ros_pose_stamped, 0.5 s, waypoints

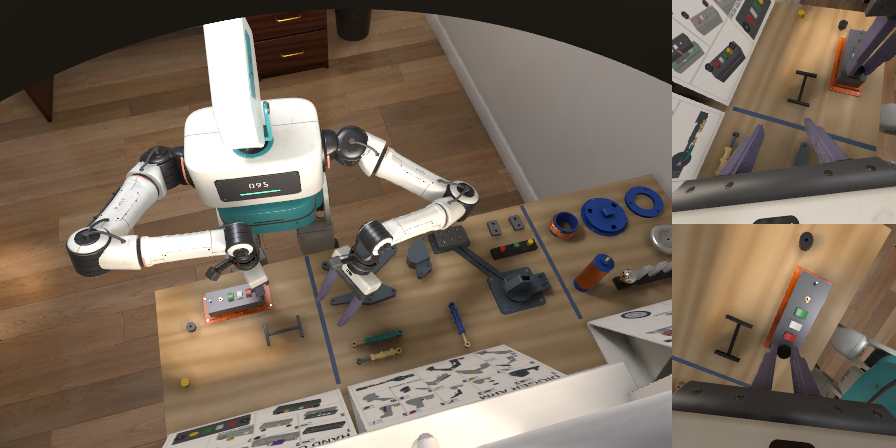R 320 -45 830, 0 0 -100, -93 -38 -1, 24. L 416 141 851, 25 -43 -87, -86 -51 0, 75. Base. Camera 877 108 2062, -50 5 -86, 13 99 -2
right_pose: {position: {x: 0.3203, y: -0.0452, z: 0.8304}, orientation: {x: -0.831, y: 0.557, z: -0.001, w: 0.003}}
right_gripper: {position: 0.0240}
left_pose: {position: {x: 0.4158, y: 0.1414, z: 0.8511}, orientation: {x: 0.840, y: -0.477, z: 0.224, w: 0.128}}
left_gripper: {position: 0.0750}
base: {forward: 0.0000, left: 0.0000, turn_left: 0.000}

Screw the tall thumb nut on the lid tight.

right_pose: {position: {x: 0.3196, y: -0.0453, z: 0.8304}, orientation: {x: -0.830, y: 0.558, z: 0.000, w: 0.002}}
right_gripper: {position: 0.0390}
left_pose: {position: {x: 0.4158, y: 0.1413, z: 0.8511}, orientation: {x: 0.840, y: -0.477, z: 0.224, w: 0.128}}
base: {forward: -0.0001, left: 0.0000, turn_left: 0.000}
